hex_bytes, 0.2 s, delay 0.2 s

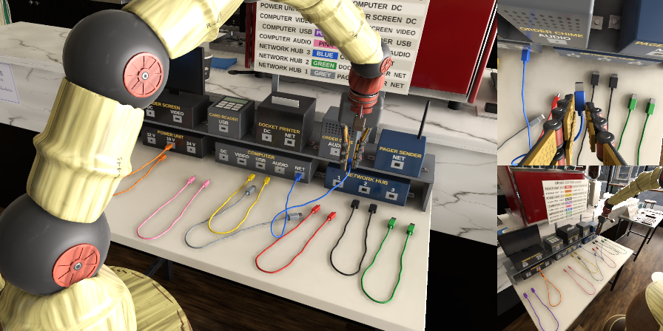R 271 516 920, 3 98 18, 98 1 -21, 14. Base. Camera 682, 2 51 86, 100 -3 0

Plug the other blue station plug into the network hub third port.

7DAA0E8C37E37FC887FFF800800800
